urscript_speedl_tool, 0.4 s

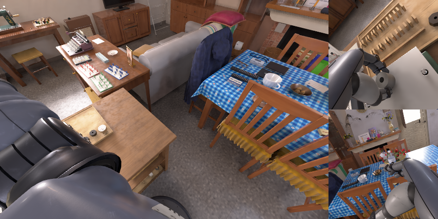R 575 219 -40, -17 48 86, 93 -22 30, 96, tips 15 -12 123, 21 106 124, 4 106 125, -13 107 122, -28 104 102. L -516 618 149, 2 99 -12, 69 -10 -72, 24, tips 14 -29 124, 24 -68 125, 6 -67 125, -10 -43 56, -22 -41 51. Base. Head 35 51. Camera 747, 0 78 63, 100 0 0

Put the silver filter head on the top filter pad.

speedl(in_tool([0.000, 0.000, 0.000, 0.00, 0.00, 0.00]), a=5) # right
rq_move(0) # right
set_thumb([0.000, 0.000, 0.000]) # right
set_index([0.000, 0.000, 0.000]) # right
set_middle([0.000, 0.000, 0.000]) # right
set_ring([0.000, 0.000, 0.000]) # right
set_little([0.000, 0.000, 0.000]) # right
speedl(in_tool([0.000, 0.000, -0.001, 0.07, 0.00, 0.00]), a=5) # left
rq_move(231) # left
set_thumb([0.000, 0.000, 0.000]) # left
set_index([0.000, 0.000, 0.000]) # left
set_middle([0.000, 0.000, 0.000]) # left
set_ring([0.000, 0.000, 0.000]) # left
set_little([0.000, 0.000, 0.000]) # left
set_base([0.000, 0.000, 0.000])
set_head([0.00, 0.00])
